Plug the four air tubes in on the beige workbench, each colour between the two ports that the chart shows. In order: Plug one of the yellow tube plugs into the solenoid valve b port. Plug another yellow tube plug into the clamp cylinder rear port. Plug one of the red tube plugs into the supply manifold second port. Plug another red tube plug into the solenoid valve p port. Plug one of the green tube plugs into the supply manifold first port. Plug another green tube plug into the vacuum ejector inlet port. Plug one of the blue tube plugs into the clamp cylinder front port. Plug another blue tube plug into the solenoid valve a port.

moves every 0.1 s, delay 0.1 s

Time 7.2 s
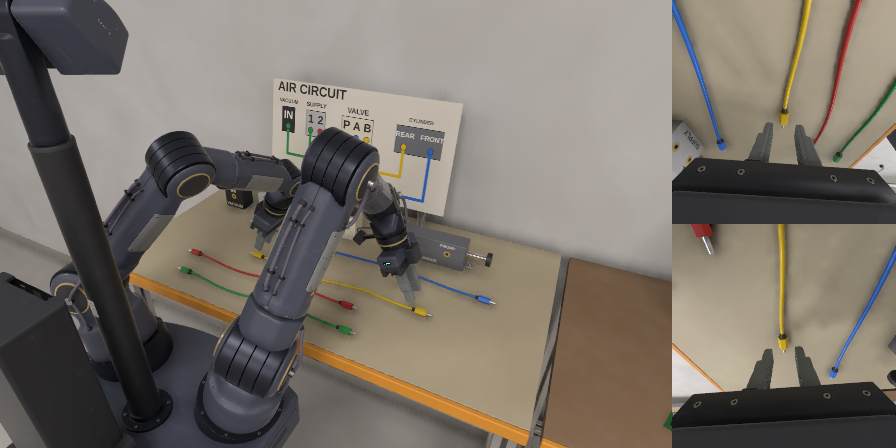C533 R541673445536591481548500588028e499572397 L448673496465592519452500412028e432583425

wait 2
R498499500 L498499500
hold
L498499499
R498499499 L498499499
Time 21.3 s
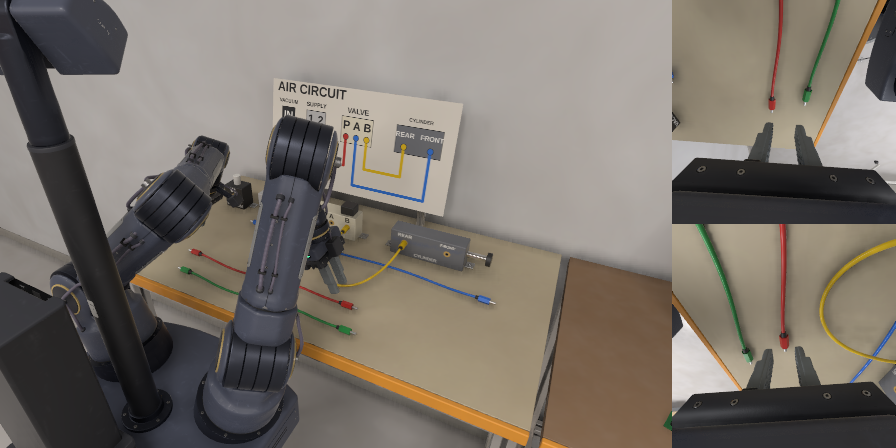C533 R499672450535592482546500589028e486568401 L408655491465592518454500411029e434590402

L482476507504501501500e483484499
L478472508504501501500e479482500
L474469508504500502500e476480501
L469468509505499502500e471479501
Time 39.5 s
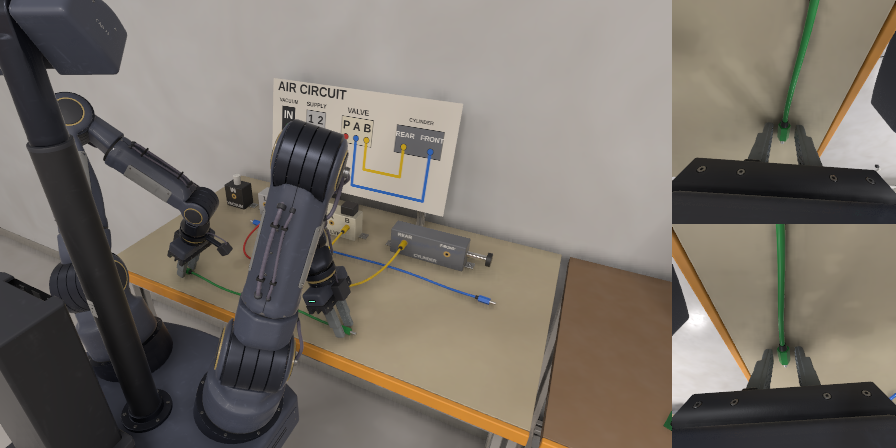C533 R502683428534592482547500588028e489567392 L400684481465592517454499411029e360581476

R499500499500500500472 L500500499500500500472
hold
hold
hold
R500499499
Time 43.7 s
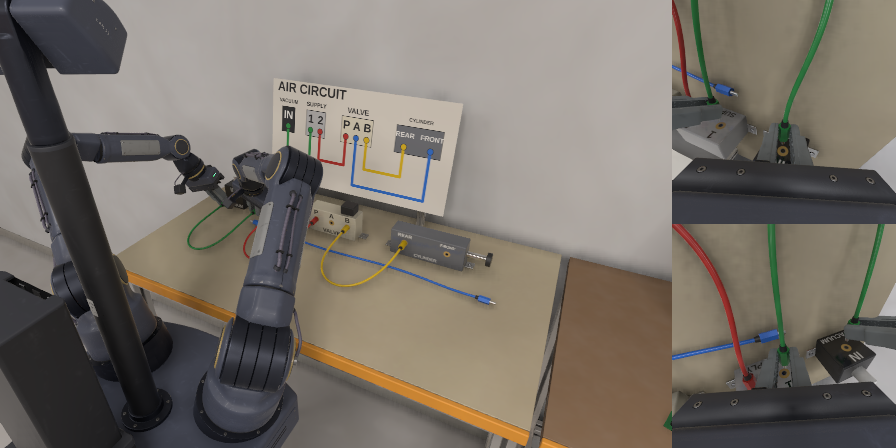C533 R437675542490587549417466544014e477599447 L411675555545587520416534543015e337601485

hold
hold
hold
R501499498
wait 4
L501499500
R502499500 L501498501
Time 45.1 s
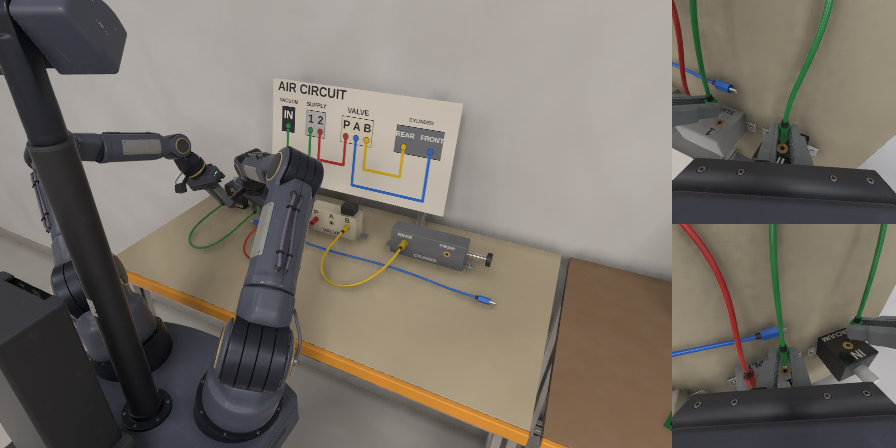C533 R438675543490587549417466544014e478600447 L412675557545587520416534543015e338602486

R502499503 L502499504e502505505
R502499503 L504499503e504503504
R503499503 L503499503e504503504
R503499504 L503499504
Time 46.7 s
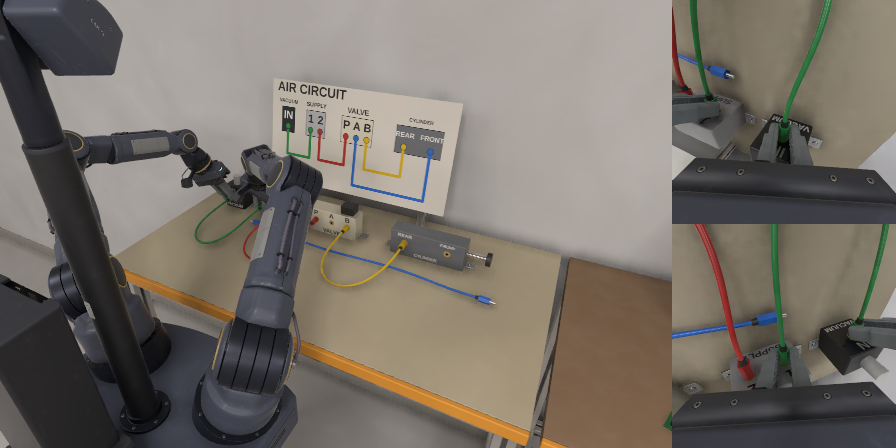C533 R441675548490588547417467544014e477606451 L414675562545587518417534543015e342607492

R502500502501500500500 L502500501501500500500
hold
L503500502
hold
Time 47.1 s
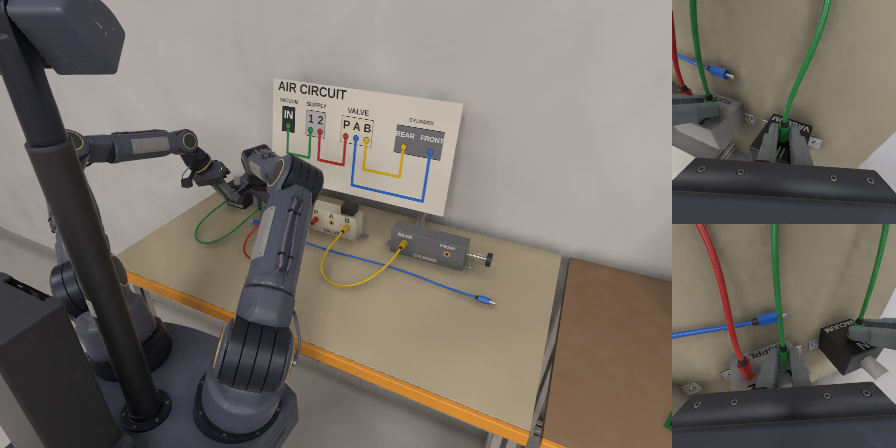C533 R441675548490588547417467544014e478605451 L414675562545587518417534544015e342606491

hold
R502499502504501500500 L503499502503499498500
R502499502505501500500 L503499502504498497500
L502499501
R502498501
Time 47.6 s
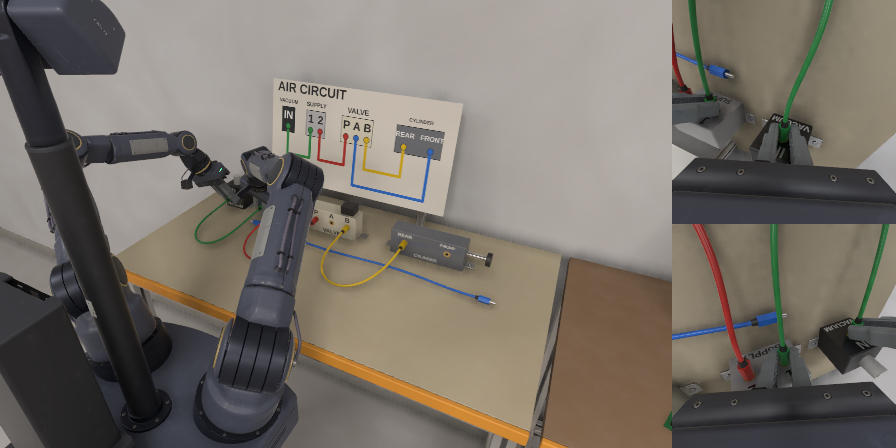C533 R441675548490586550417465544014e478604450 L414675562546586521417534543015e341606490

hold
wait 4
R502498502501500499514 L502499502501500499514
L503499502
hold
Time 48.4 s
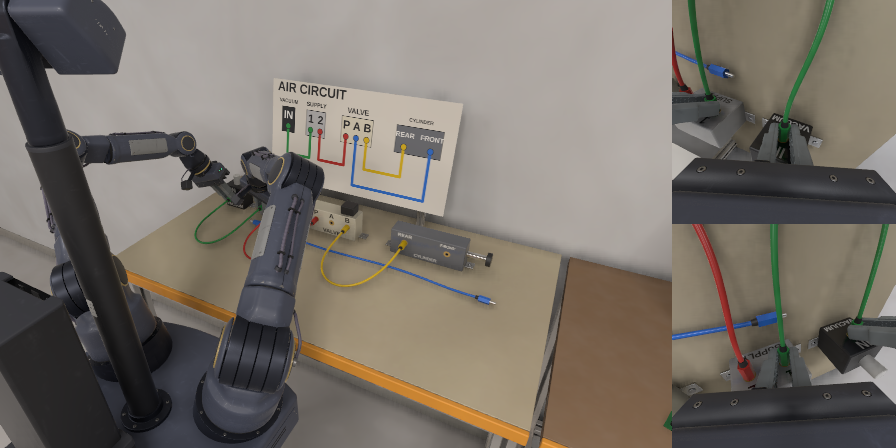C533 R441675548491586550417466543017e478604450 L414675562547586521417535544015e340606490

R501500500501500500500 L503499502501499500500
hold
hold
hold
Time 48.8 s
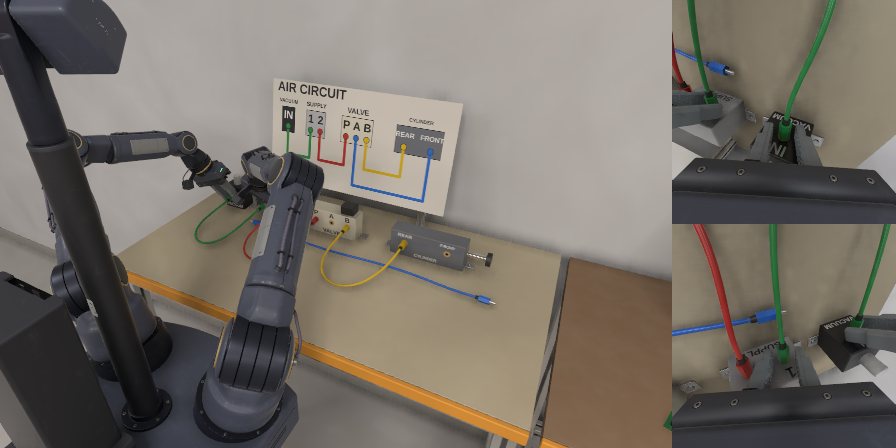C533 R441675549491586551417465543028e478604450 L415675563547586522417534543029e341605490

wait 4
R499499498
hold
hold
R501499499
R501498498 L500498499
R501493495500501500500 L497493498
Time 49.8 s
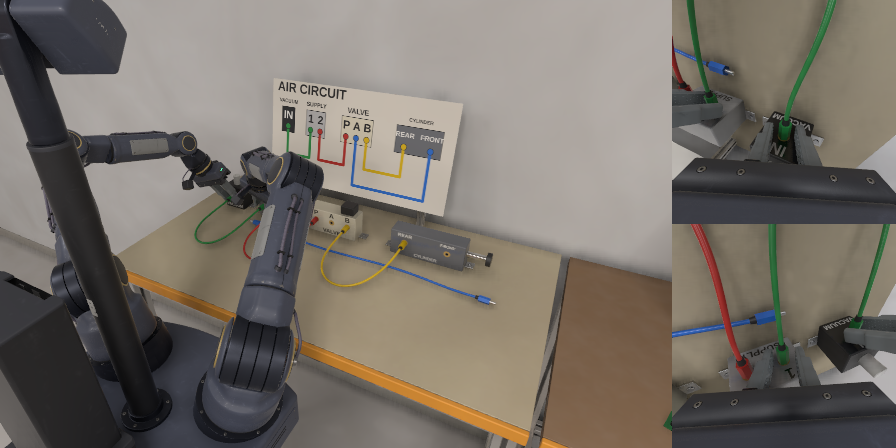C533 R441675549491585551417465543028e478603450 L415675563547586522417534543029e341605490

R503486491500502500500 L494486496500498500500
R508480485499504500500 L493481492500496501500
R515479480498506500500 L496480489500494502500
R525482475498509499500 L504484486500492502500
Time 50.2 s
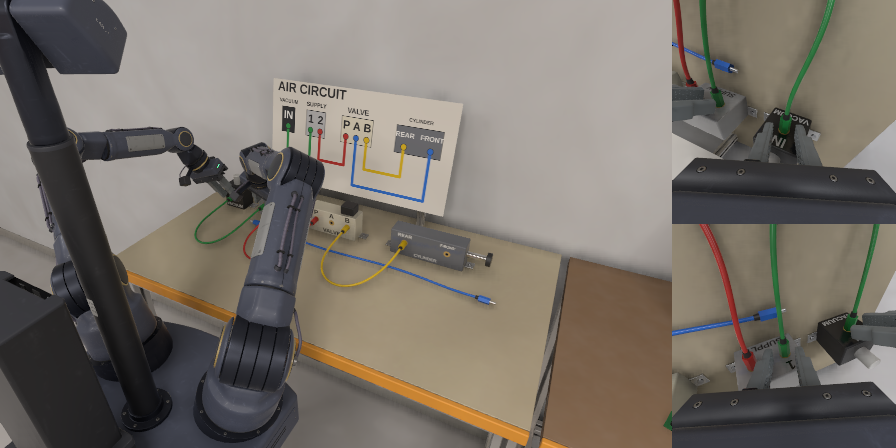C533 R442670546492586551418466546028e478599447 L413670562546586523415534541029e340602487

R533488473498511499500 L512489485499490503500
R540494471497513499500 L520495483499488503500
R547498470496514499500 L525499481500487504500
R548500470496514498500e516486480 L527501480500486504500
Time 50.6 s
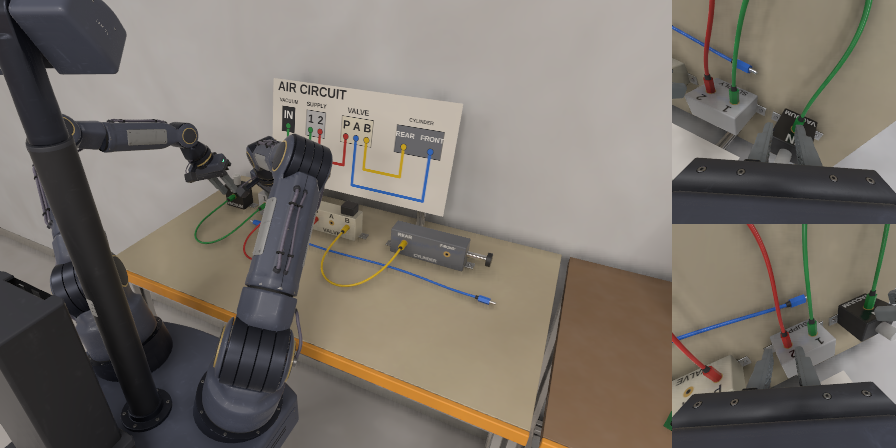C533 R458665533503588548428469562028e485587435 L419666555537588529408531525029e348590482

R548500470496515498500 L527501480499486504500e526488499
R546500470497515499500 L527502480499487503500
R547500470497515499500 L527502480500486503500
R548500469496515498500 L528501479500486504500
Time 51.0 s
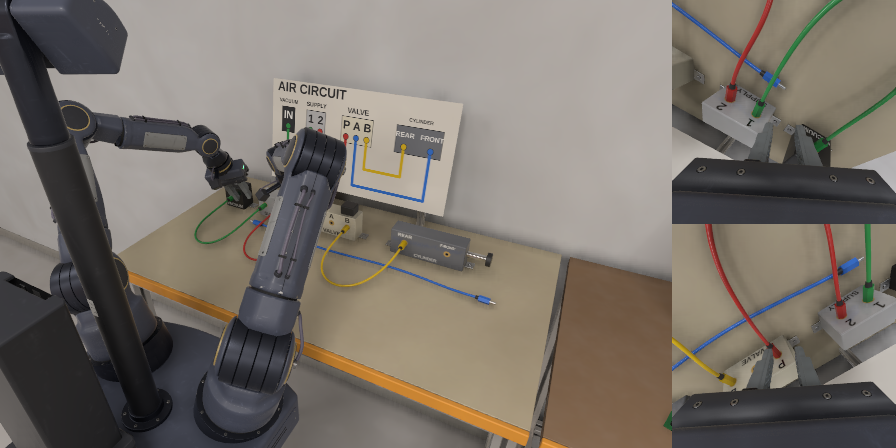C533 R476665523513590542440473576028e489582428 L429667548528590534404526508029e356586481

R549500468496514498500 L527502480499486504500
R548500469497514499500 L527502480499486503500
R547500469497515499500 L527502480499486503500
R546500469496515498500 L527502480500487503500
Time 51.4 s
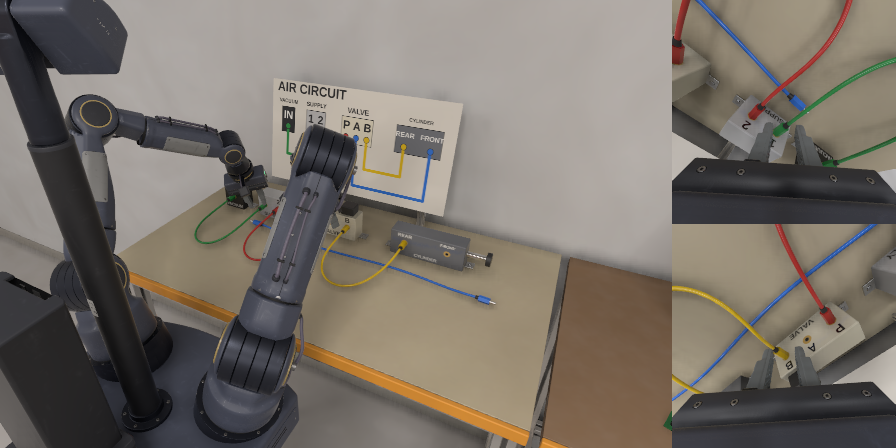C533 R497665509523591534458478588028e493578419 L441668540515591537403521488029e370583481

R547500469496515498500 L527502479500486504500e534505504
R546500470496514499500 L526501480499486504500
R547500469496515499500e512500488 L527502479499486503500
R545499469497514498500 L526502480500487503500
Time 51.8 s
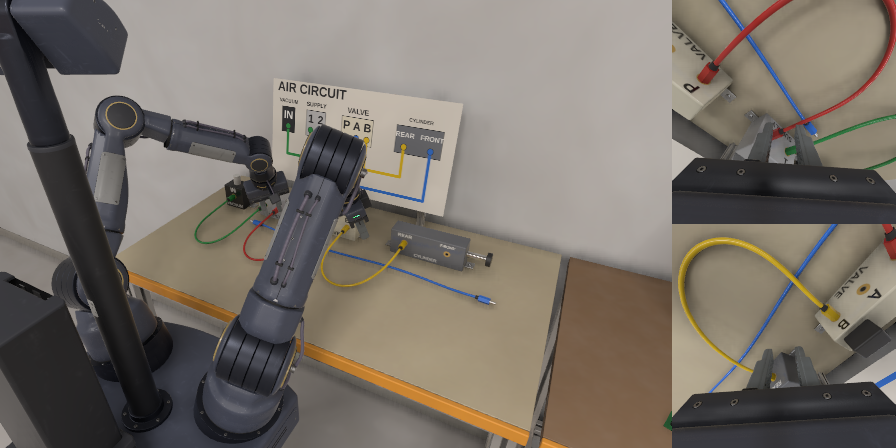C533 R518665496531592523478484596028e497576413 L453669531502592538407516467029e384585482

R545499469497514498500 L526502479500487503500
R545499470497515498500 L526502479499487503500
R545500469496515498500 L527502479499487503500
R545500470496514498500 L526502480499487504500
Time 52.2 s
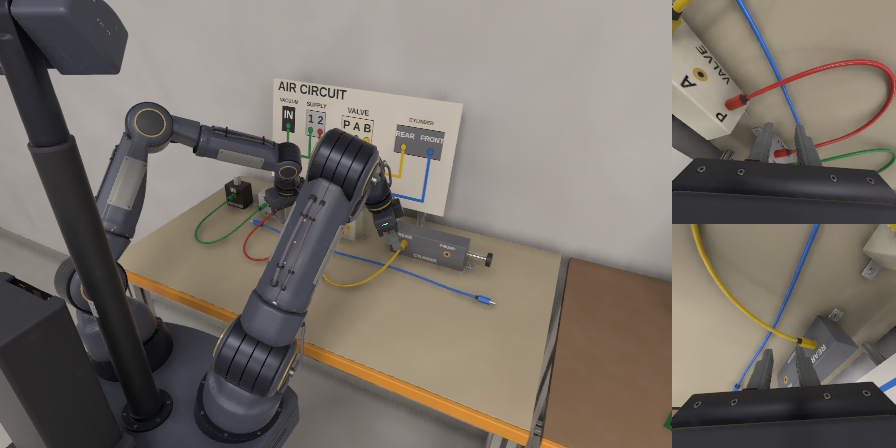C533 R540665482537592509502489599028e502576408 L466670521489593536416511447029e404589480

R545499469497514498500 L526502479499486504500
R545499469497514499500 L526501479500487503500
R544499469497515499500 L526501479500487503500
R543501470497515498500 L525502479499486503500e537524491
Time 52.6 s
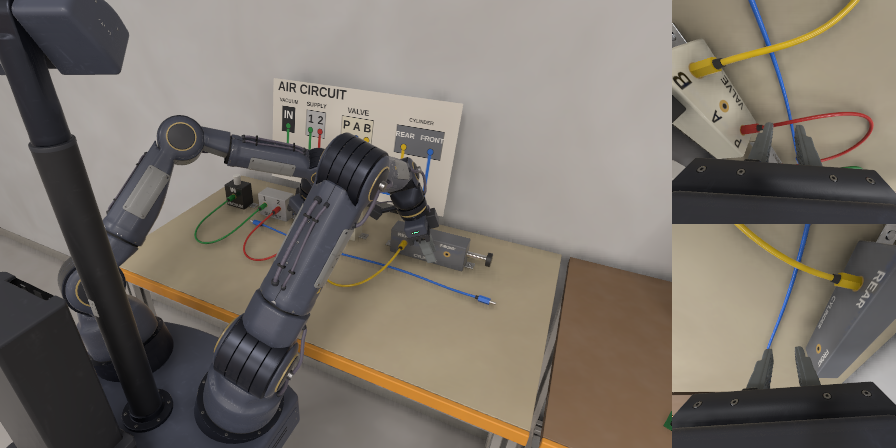C533 R558666470540592498520493598028e505578407 L476671514479592532426506433029e416594477

R540503472496514498500 L522502482499487503500e534525491
R533507476496513498500 L517501485499488503500e529523490
R525510481497512498500 L512500488500489503500e524521491
R516511488498510498500 L505500493500491502500
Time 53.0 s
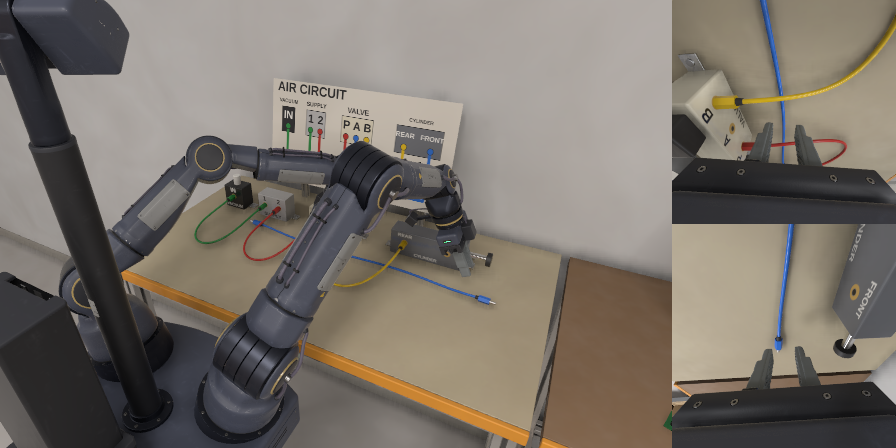C533 R577668457539590483543498590028e511583410 L487672505467591525443501418029e433606471

R508510493499507499500 L501500497500494501500
R502506496 L499500499500497501500
R500500498 L499499499500499500500
hold
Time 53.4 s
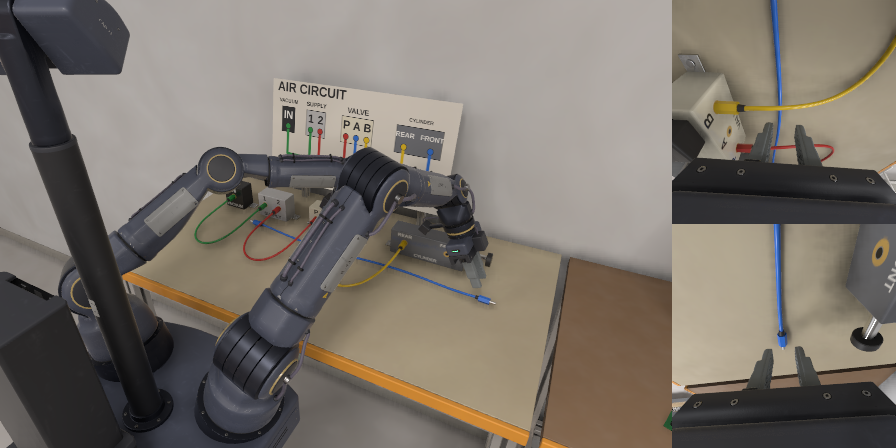C533 R580672455539590479550499586028e512586412 L488672504463590522449500414029e435608471

hold
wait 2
R498499500 L497499500
R497499501 L497499501
hold
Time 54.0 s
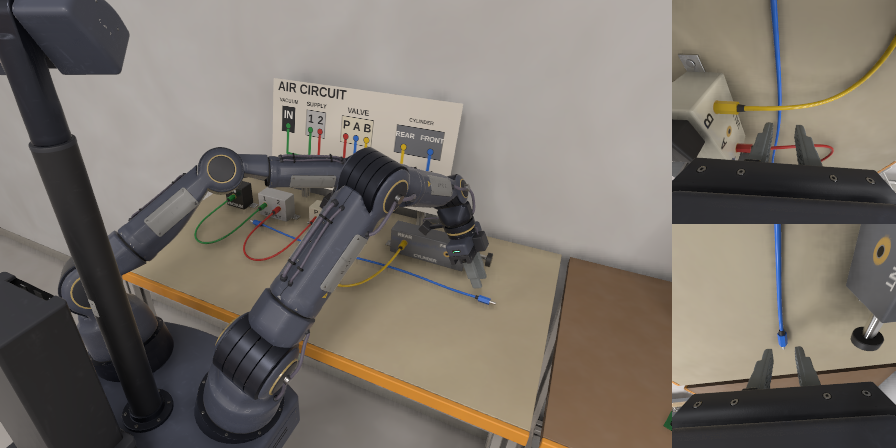C533 R580672455539590479550499587028e512585412 L488672504463590522449500414029e435608471

hold
hold
R501503499
R502508497
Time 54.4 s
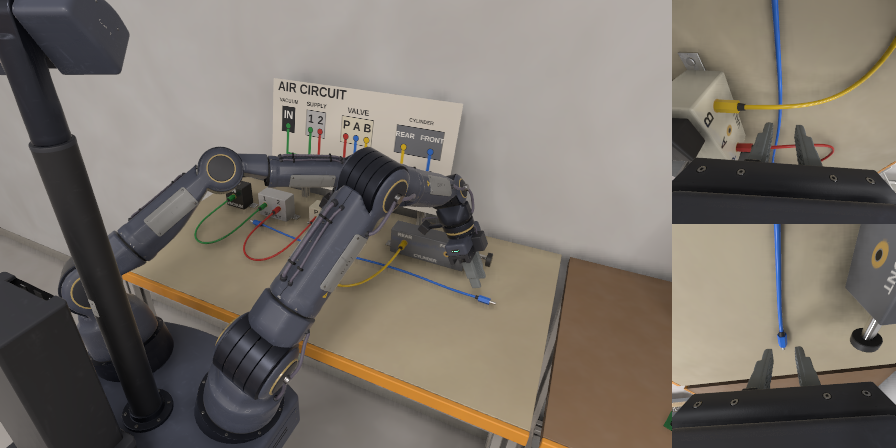C533 R580672455539590479550499587028e512585412 L488672504463591522449500414029e434608471

R504513496
R505516495
R505516496e509510503
R505515496e509509502
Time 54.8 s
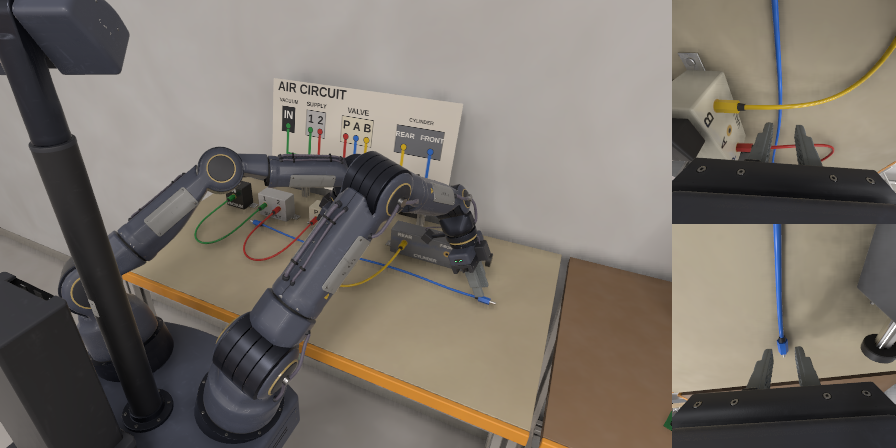C533 R583679453539590479550499587028e514588413 L488672504463591522449500414029e434608471

R503511497
R501506498
R500502498
hold
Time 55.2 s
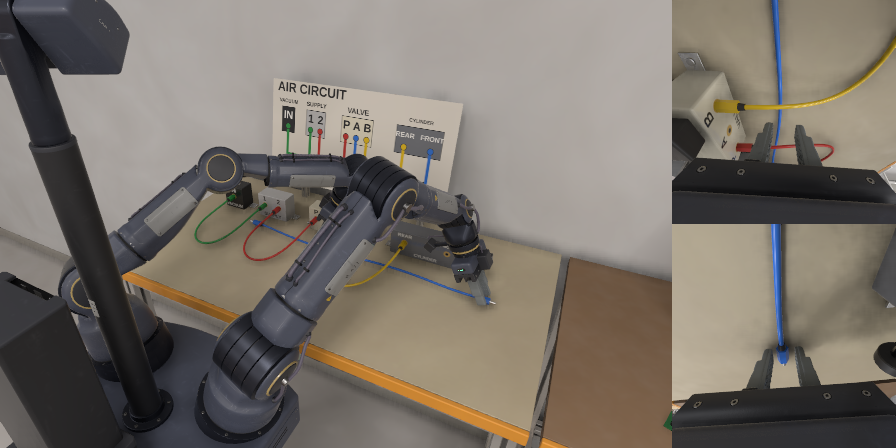C533 R584683452539590479550499587028e516590414 L488672504463591522449500414029e434608471

hold
R499499500500500500472
hold
hold
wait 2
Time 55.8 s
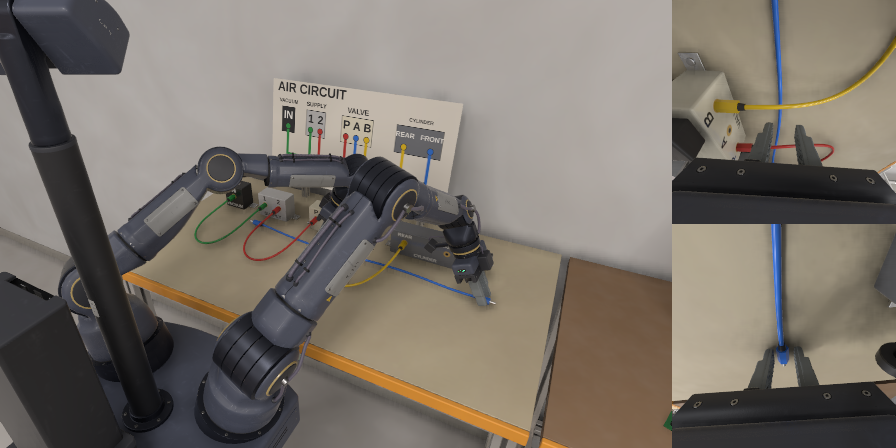C533 R584683452539590479550499587015e517590414 L488672504463591522449500414029e434608471

hold
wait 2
R502495496
R507491492
R515489486
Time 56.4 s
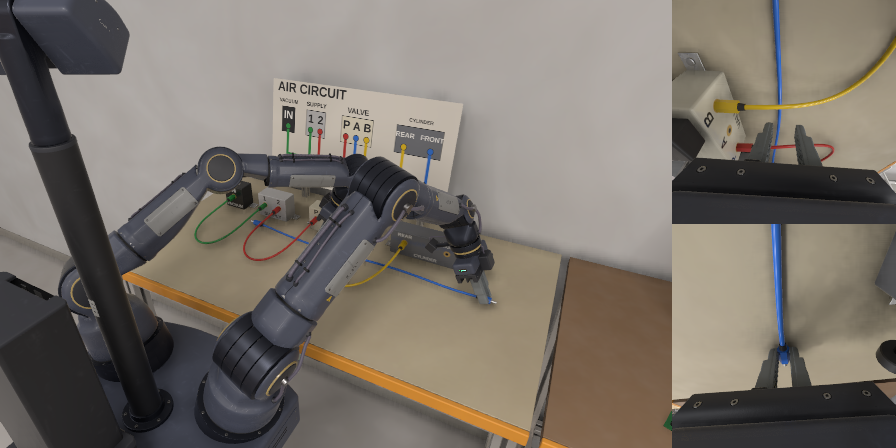C533 R585682451539590479550499587014e517590414 L488672505463591522449500414029e434608471

R522489480
R530490474 L498500500
R534493471
R538495468
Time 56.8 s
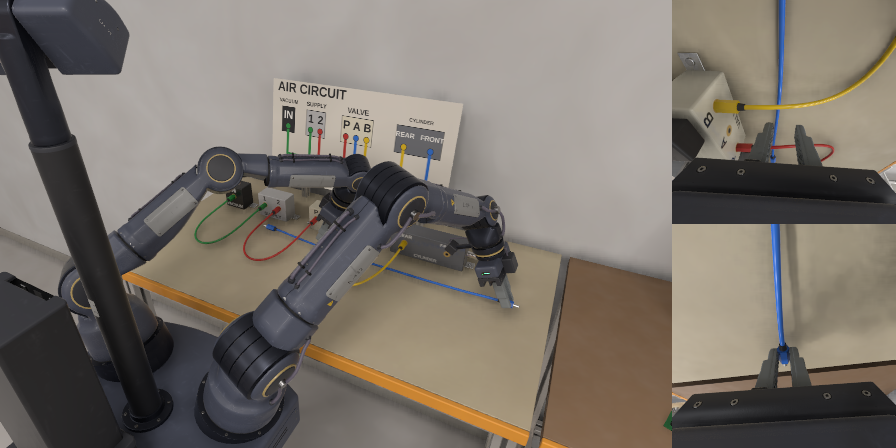C533 R597678442538590479550499587014e520590409 L488672505463591522449500414029e434608471

R539496468
R540497467 L498499500
R540497467 L497499500
R537497470500500499500
